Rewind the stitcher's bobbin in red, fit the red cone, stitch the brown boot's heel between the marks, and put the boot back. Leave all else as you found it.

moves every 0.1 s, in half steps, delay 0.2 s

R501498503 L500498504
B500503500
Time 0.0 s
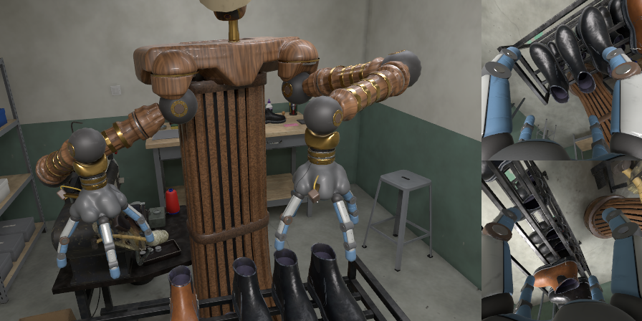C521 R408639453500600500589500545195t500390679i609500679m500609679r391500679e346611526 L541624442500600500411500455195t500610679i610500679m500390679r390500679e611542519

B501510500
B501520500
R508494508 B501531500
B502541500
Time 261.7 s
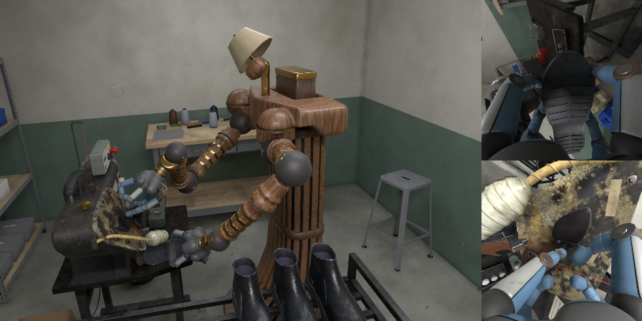C521 R389667553436570468424445533014t500500678i534500632m500534632r466500632e428683657 L430722578439549562562578499097t500575678i542492679m505458679r427505679e535608506

R513516510 Lt502468495
R511516515t500496502 Lt502468495
R508516516t500495503 Lt502468495
R506516518t500493504 Lt502468495
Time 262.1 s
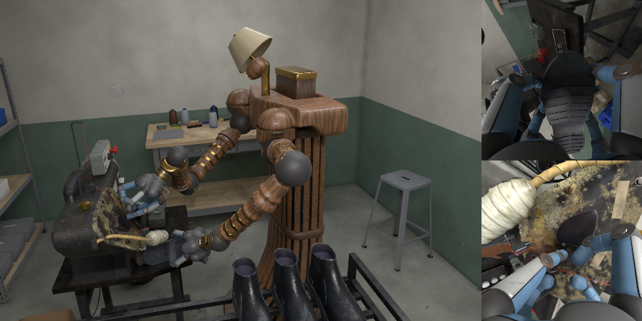C521 R391670553435569467424445534010t500504676i534500632m500534632r466500632e429686658 L430722578439549563562578499097t500575678i542492679m505458679r427505679e535608506

R506514518t500492505 Lt502468495
Rt500490506 Lt502468495
Rt500490506 Lt502468495
R507500503t500489506 Lt502468495
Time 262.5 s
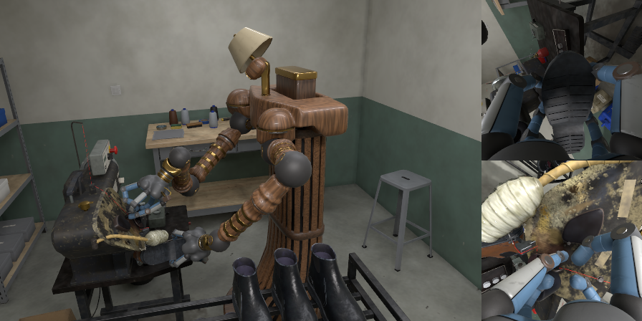C521 R392672555435569467424445533009t500505676i534500632m500534632r466500632e429689660 L430722578439548563562578500097t500575678i542492679m505458679r427505679e535608506

R514490502 Lt502468495
R531474504 Lt502468495
R546466510500498500500t500503498 Lt502468495
R551474523501488507500t500505497e497504507 Lt502468495
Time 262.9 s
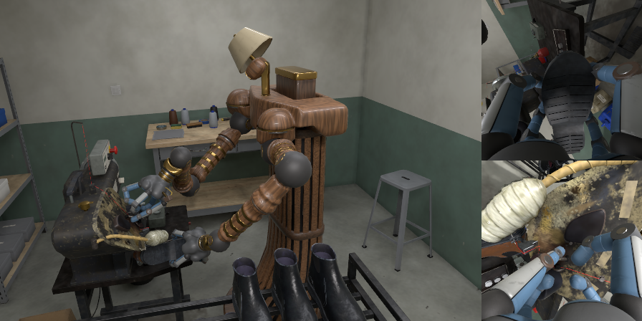C521 R393672555436569467424445533020t500495682i534500632m500534632r466500632e430688659 L430722578439548563562579500097t500575678i542492679m505458679r427505679e535609506

R546484535500478515500t500505497e488524530 Lt502468495
R541490541499476517500e488534538 Lt502468495
R542490544500476515500 Lt502468495
R543488542500474515500 Lt502468495
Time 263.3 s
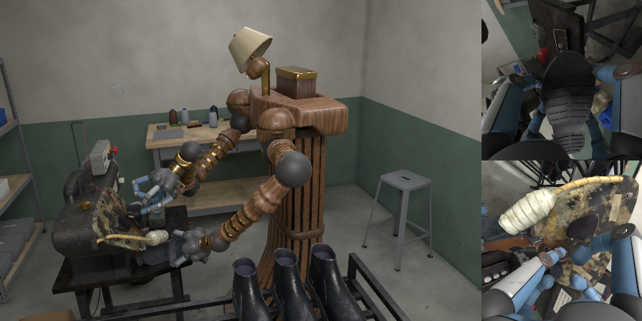C521 R403666559435566462424440527016t500499679i534500632m500534632r466500632e429690661 L430722578439548563562578500097t500575678i542492679m505458679r427505679e535609506

R545490538500474515500 Lt502468495
R542490539499476517500 Lt502468495
R538490538500478515500 Lt502468495
R525494523501486509500 Lt502468495
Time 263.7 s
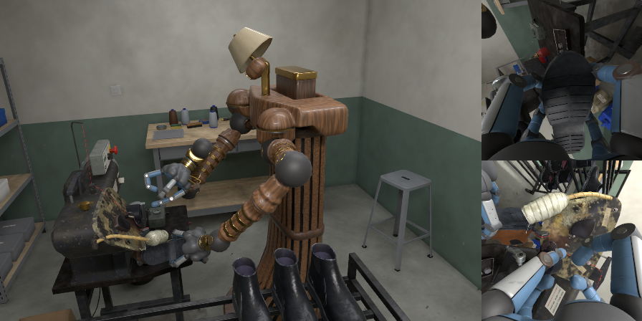C521 R413664567436558449428432512015t500499679i534500632m500534632r466500632e428698669 L430722578439548563562578500097t500575678i542492679m505458679r427505679e535609506

Lt502468495
Lt502468495
Lt502468495
Lt502468495
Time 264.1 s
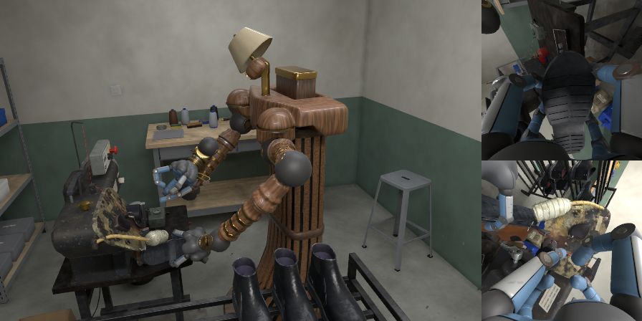C521 R418663571438553442433426505015t500500679i534500632m500534632r466500632e427701674 L430722578439548563562578500097t500575678i542492679m505458679r427505679e535609506

Lt502468495
Lt502468495
Lt502468495
R499500502 Lt502468495
Lt502468495
Lt502468495
Lt502468495
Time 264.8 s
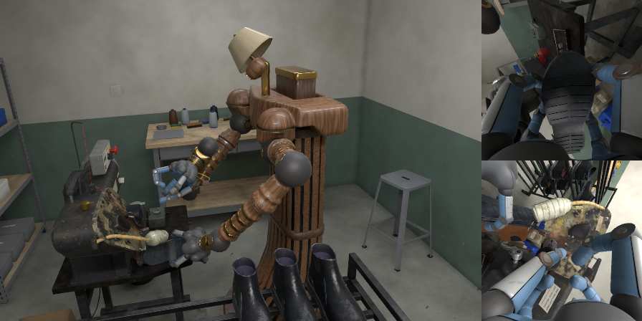C521 R418663571438553442433426505015t500500679i534500632m500534632r466500632e427701674 L430722578439548563562578500097t500575678i542492679m505458679r427505679e535609506

Lt502468495
Lt502468495
Rt500493503i502500506m500502506r498500506 Lt502468495
Rt500464512i514500528m500514528r486500528 Lt502468495
Rt500425510i543500545m500543545r457500545 Lt502468495
Rt500413500i563500539m500563539r437500539 Lt502468495
Rt500431490i559500518m500560518r440500518 Lt502468495
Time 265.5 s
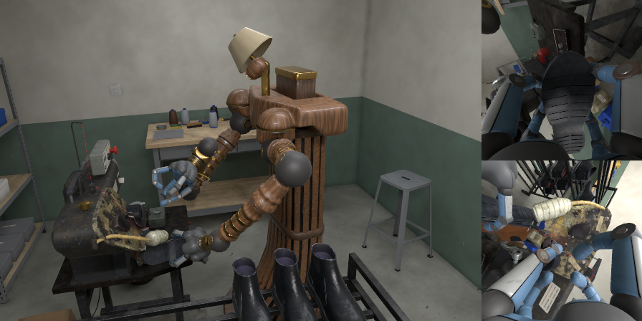C521 R417663571438553442432426505043t500478687i541500651m500541650r459500650e427701674 L430722578439548563562578500097t500575678i542492679m505458679r427505679e535609506

Rt500464490 Lt502468495
Rt500482493i516500498m500516498r484500498 Lt502468495
Lt502468495
Lt502468495
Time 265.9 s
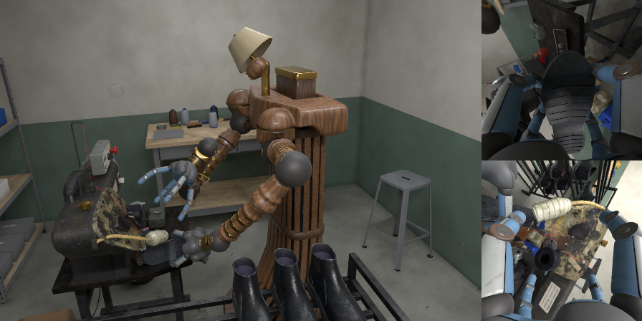C521 R417663571438553442432426505191t500396681i606500680m500606679r394500679e427701674 L430722578439548563562578500097t500575678i542492679m505458679r427505679e535609506

Lt502468495
Lt502468495
R499498517498492506500e489510526 Lt502468494
R494500541498480516500e482530564 Lt502468494
